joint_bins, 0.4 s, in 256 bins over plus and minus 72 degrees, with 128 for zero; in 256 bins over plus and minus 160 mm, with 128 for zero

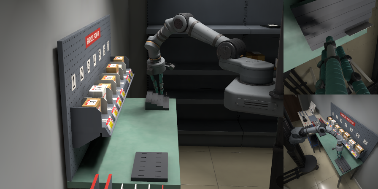R joints 34 -17 61 70 -41 54 -63, 636 -323 107, 0 -34 -94, 76 -61 22, 22. Torso joints 827. Camera -175 1602 706, 42 -86 -29, -90 -43 -1

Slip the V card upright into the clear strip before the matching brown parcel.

136 137 140 111 133 112 114 44 128
